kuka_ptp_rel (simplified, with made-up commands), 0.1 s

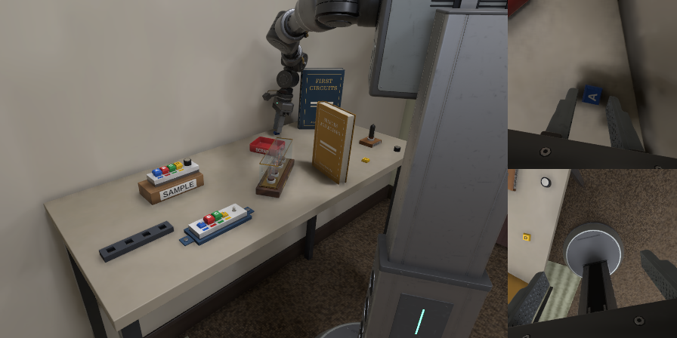R joints 119 6 -118 128 -54 9 -153, 379 -78 283, 0 0 -100, 0 -100 0, 110. L joints 74 33 -115 43 -63 7 47, 566 494 26, -9 15 -98, 86 50 0, 35. Torso joints 927. Camera -782 213 541, 85 24 -46, 27 -96 0

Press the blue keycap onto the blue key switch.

L: PTP_REL {A1 -0.18, A2 -0.19, A3 -0.04, A4 -0.37, A5 0.12, A6 0.12, A7 -0.09}
